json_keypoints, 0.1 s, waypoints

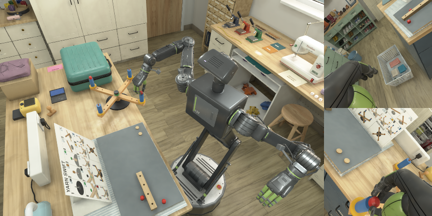R 198 -455 167, -2 -2 -100, 100 5 -2, 17, tips 15 31 124, 24 62 125, 6 63 125, -10 43 56, -22 42 51. L 199 474 206, 0 1 -100, -98 17 0, 96, tips 15 12 123, 21 -106 124, 4 -106 125, -13 -107 122, -28 -104 102. Base. Camera 814 460 1150, -46 -52 -72, -75 66 0
{"right": {"points": [200.9, -453.3, 287.1, 180.1, -456.1, 167.5, 216.7, -454.4, 166.7], "thumb": [14.9, 30.8, 124.2], "index": [24.0, 62.3, 125.3], "middle": [6.1, 62.6, 125.1], "ring": [-10.5, 42.6, 56.0], "little": [-22.1, 41.9, 51.0]}, "left": {"points": [199.2, 473.6, 325.9, 142.0, 484.4, 206.0, 256.2, 464.2, 205.8], "thumb": [15.1, 12.0, 123.1], "index": [21.1, -105.7, 124.2], "middle": [4.0, -106.2, 125.3], "ring": [-12.5, -106.9, 121.5], "little": [-28.1, -104.4, 102.2]}, "base": [0.0, 0.0, 0.000]}

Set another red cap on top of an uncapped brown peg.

{"right": {"points": [200.0, -454.0, 290.8, 176.0, -456.6, 171.0, 221.9, -454.4, 170.6], "thumb": [15.0, 24.8, 124.2], "index": [24.0, 68.9, 125.3], "middle": [6.1, 69.1, 125.1], "ring": [-10.6, 42.2, 56.8], "little": [-21.5, 41.5, 51.1]}, "left": {"points": [198.9, 473.6, 326.0, 141.5, 484.3, 206.2, 255.7, 464.1, 205.8]}, "base": [0.0, 0.1, 0.000]}
